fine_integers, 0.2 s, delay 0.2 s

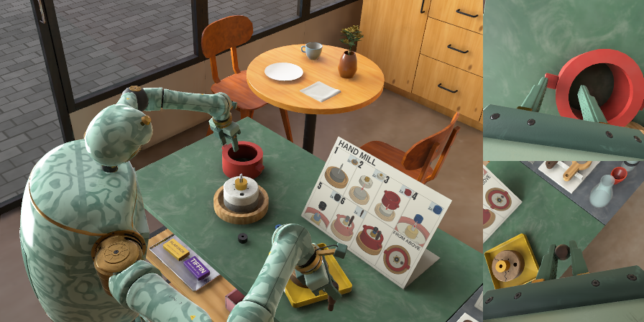R 579 -339 990, 54 -12 -83, -20 -98 1, 21. L 555 524 840, 22 14 -97, 53 -85 0, 53. Base. Camera 115 -1107 2034, 23 77 -60, 96 -29 0
57946,-33893,99023,29326,-2965,8800,2087,55506,52446,84000,-29303,-8353,-3821,5266,0,0,0

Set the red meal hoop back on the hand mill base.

57947,-33899,99025,29327,-2965,8800,0,55478,52401,83978,-29302,-8355,-3825,0,0,-5,-3
